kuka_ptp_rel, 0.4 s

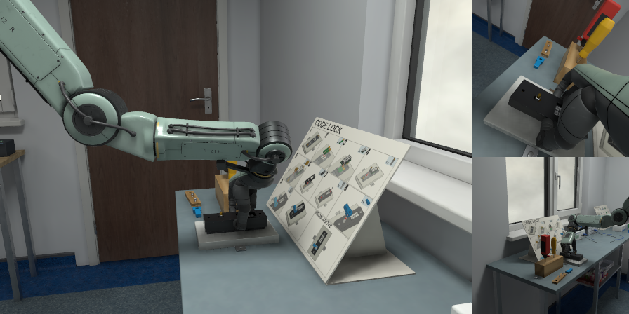R joints 24 29 57 37 -98 -90, 585 -91 34, -16 6 -99, 33 94 0, 27, tips 22 25 129, 22 87 130, 8 54 76, -13 51 67. Torso joints 720. Base. Camera 193 -800 398, 47 85 -24, 87 -49 -1

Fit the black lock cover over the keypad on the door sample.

PTP_REL {A1 -0.04, A2 0.18, A3 -1.36, A4 -0.08, A5 0.97, A6 -0.68}
GRIP(11.3)
SET_thumb({thumb_x -0.5, thumb_y -1.4, thumb_z 0.6})
